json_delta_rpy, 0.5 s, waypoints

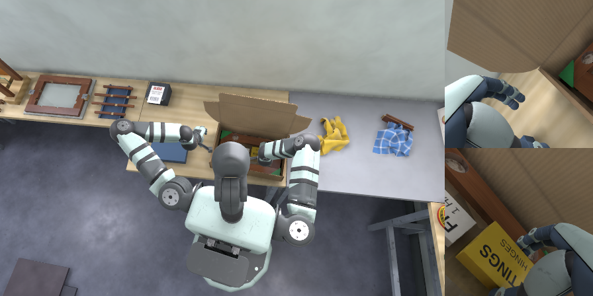R 466 -33 51, 0 1 -100, 100 9 0, 50, tips 13 8 104, 20 70 105, 5 70 105, -8 36 47. L 401 255 191, 1 0 -100, -100 -10 -1, 56, tips 13 -5 105, 20 -73 105, 5 -73 105, -8 -33 56. Base. Camera -83 -48 1397, 36 15 -92, 29 -95 -4

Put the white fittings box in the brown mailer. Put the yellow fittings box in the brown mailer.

{"right": {"position": {"x": -0.6, "y": -0.7, "z": -7.7}, "rotation": {"roll": 0.1, "pitch": -0.1, "yaw": 0.0}, "grip": 0.43, "thumb": {"thumb_x": 2.0, "thumb_y": 21.0, "thumb_z": -3.0}, "index": {"index_x": -1.2, "index_y": -10.6, "index_z": -0.9}, "middle": {"middle_x": 0.0, "middle_y": -10.0, "middle_z": -1.0}, "ring": {"ring_x": 0.0, "ring_y": 0.0, "ring_z": -0.1}}, "left": {"position": {"x": -0.3, "y": 0.1, "z": 0.0}, "grip": 0.70, "thumb": {"thumb_x": 0.2, "thumb_y": 0.3, "thumb_z": 0.0}, "index": {"index_x": 0.0, "index_y": 0.5, "index_z": 0.0}, "middle": {"middle_x": 0.0, "middle_y": 0.2, "middle_z": -0.1}, "ring": {"ring_x": 0.0, "ring_y": 0.0, "ring_z": 0.1}}}
